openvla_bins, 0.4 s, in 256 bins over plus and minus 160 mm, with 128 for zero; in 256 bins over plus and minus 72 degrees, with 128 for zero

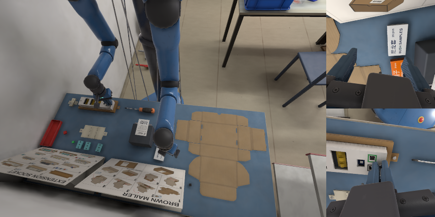R -340 -36 1016, 10 44 89, 99 -17 -3, 7. L 23 209 806, 10 44 89, -86 -41 30, 94. Base. Camera 921, -10 -44 -89

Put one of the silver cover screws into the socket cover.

128 128 128 128 128 128 39 128 128 128 128 128 128 255 128 128 128
